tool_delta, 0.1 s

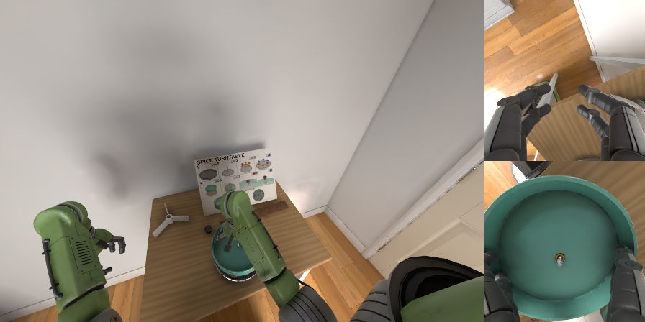R -19 659 308, 0 100 0, -95 0 31, 126, tips 19 -98 128, 18 85 142, -18 84 143, -18 -97 134. L -472 635 242, 1 100 0, 14 0 99, 42, tips 19 29 146, 18 -29 146, -18 -29 146, -18 29 146. Base. Camera 754, 0 61 79, 100 0 0

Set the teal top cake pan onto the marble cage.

R499500502t501474470i500527471m500528470r500485479 L500500500500500500501t500500500i500499500m500500500r500500500
